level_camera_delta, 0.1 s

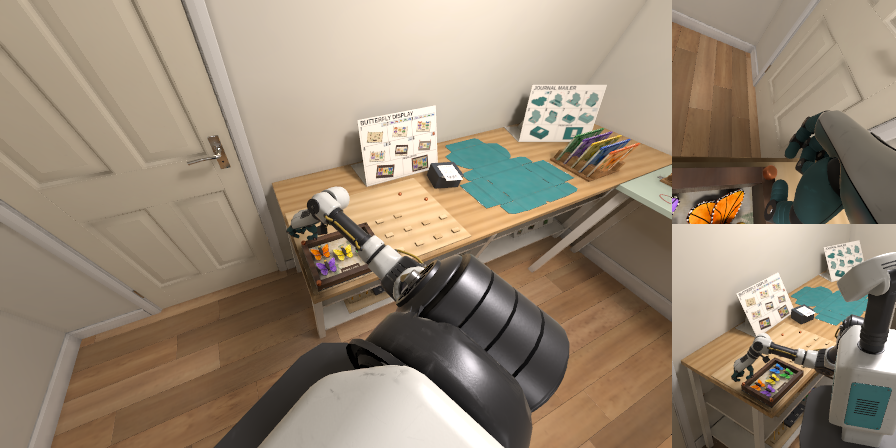R -117 668 513, -4 100 0, -99 -4 15, 15, tips 17 26 106, 17 68 108, 6 44 74, -10 40 66, -21 39 60. Base. Head -46 49. Camera 739, 0 75 66, 100 0 0

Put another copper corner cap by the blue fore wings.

R500500500500500500501t500500500i500500499m500500500r500500500l500500499 B500499500
